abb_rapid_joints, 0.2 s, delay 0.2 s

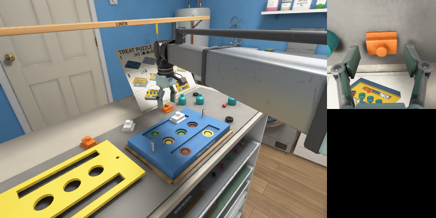R joints 24 89 218 206 0 -88 -24, 859 -359 47, 0 0 -100, 0 100 0, 68. Torso joints 668. Camera 355 143 387, 64 -61 -46, -71 -71 -4
MoveAbsJ [23.9,88.5,218.2,206.4,-0.1,-88.4,-23.7], vmax, fine, tool0;
g_MoveTo 67.8;
Set_torso [667.8];

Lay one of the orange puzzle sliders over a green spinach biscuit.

MoveAbsJ [23.9,87.5,218.6,206.9,-0.1,-87.4,-23.7], vmax, fine, tool0;
g_MoveTo 68.3;
